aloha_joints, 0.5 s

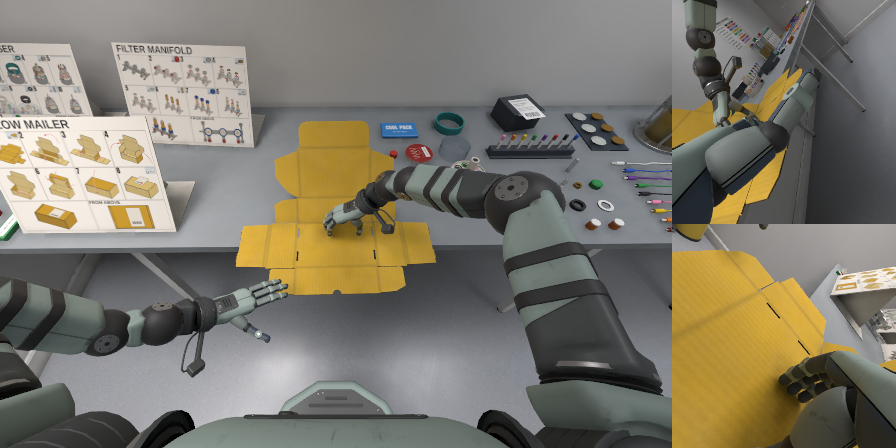R joints 92 12 46 62 10 -35 -102, 554 -21 814, 0 2 -100, 2 100 2, 66, tips 13 -1 104, 18 78 106, 4 78 105, -11 79 102. L joints 111 56 0 130 -31 7 -117, 326 177 822, 11 -23 -97, -53 81 -26, 58, tips 90 -51 52, 22 -117 84, 3 -126 88, -14 -119 84. Torso joints 744. Base. Head 0 55. Camera 126 1 1467, 57 0 -82, 0 -100 0
[1.936, 0.978, 0.004, 2.276, -0.537, 0.118, -2.039, 0.72, 0.090, -0.051, 0.052, 0.022, -0.117, 0.084, 0.003, -0.126, 0.088, -0.014, -0.119, 0.084, 1.600, 0.205, 0.798, 1.087, 0.177, -0.610, -1.784, 0.82, 0.013, -0.001, 0.104, 0.018, 0.078, 0.106, 0.004, 0.078, 0.105, -0.011, 0.079, 0.102, 0.744, 0.000, 0.000, 0.000, 0.000, 0.960]

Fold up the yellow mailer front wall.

[1.535, 0.899, 0.211, 2.259, -0.706, 0.266, -2.231, 0.76, 0.090, -0.051, 0.051, 0.022, -0.120, 0.081, 0.004, -0.129, 0.086, -0.015, -0.121, 0.082, 1.559, 0.184, 0.787, 1.026, 0.161, -0.635, -1.798, 0.81, 0.013, 0.000, 0.104, 0.018, 0.078, 0.106, 0.003, 0.080, 0.106, -0.011, 0.079, 0.102, 0.743, 0.000, 0.000, 0.000, 0.000, 0.958]
